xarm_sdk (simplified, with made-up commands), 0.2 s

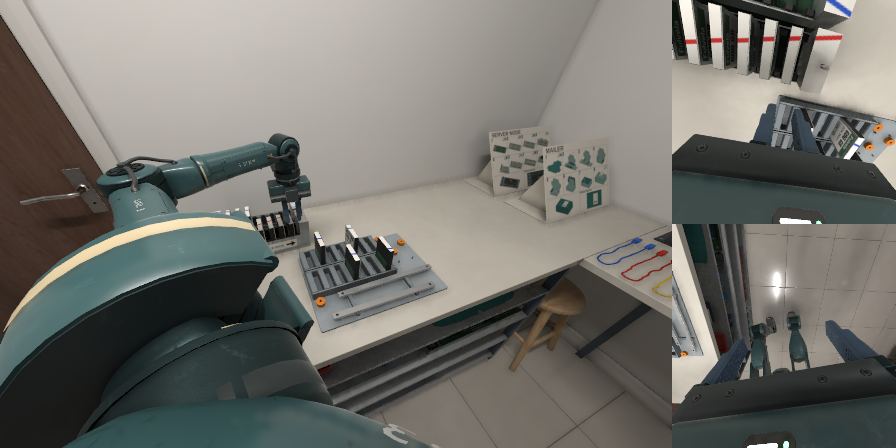R 397 -124 313, 0 0 -100, 0 -100 0, 110. L 307 601 151, 0 1 -100, 96 -27 0, 23. Base. Head 54 36. Camera 81 71 534, 48 65 -59, 81 -59 0
right.set_servo_cartesian([397.5, -123.6, 312.7, 180.0, 0.0, 0.0])
right.set_gripper_position(850)
left.set_servo_cartesian([306.5, 601.5, 151.2, 180.0, -0.5, 74.6])
left.set_gripper_position(180)
base.move(0.0, 0.0, 0.0)
head.move(53.9, 36.0)

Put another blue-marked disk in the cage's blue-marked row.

left.set_servo_cartesian([328.6, 552.7, 140.5, 179.8, -0.1, 74.5])
head.move(53.8, 36.0)
